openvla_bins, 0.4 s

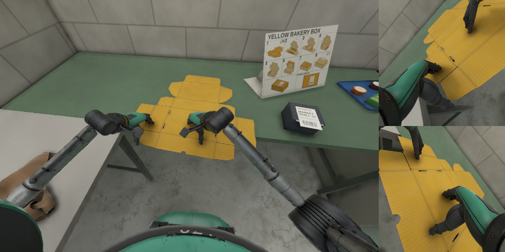R 26 26 599, -1 59 81, -42 -74 53, 96, tips 16 -9 123, 21 106 124, 5 107 126, -13 107 122, -28 104 102. L -196 27 601, 2 58 81, -35 77 -54, 96, tips 15 12 123, 21 -106 124, 4 -106 125, -13 -107 122, -28 -104 102. Base. Head 4 46. Camera 504, -1 -61 -79

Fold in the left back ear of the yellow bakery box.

129 119 121 129 130 131 255 130 128 128 128 128 128 127 128 128 128 128 128 128 128 128 128 119 120 128 128 128 255 128 128 128 128 128 128 128 128 128 128 128 128 128 128 128 128 128 128 128 128
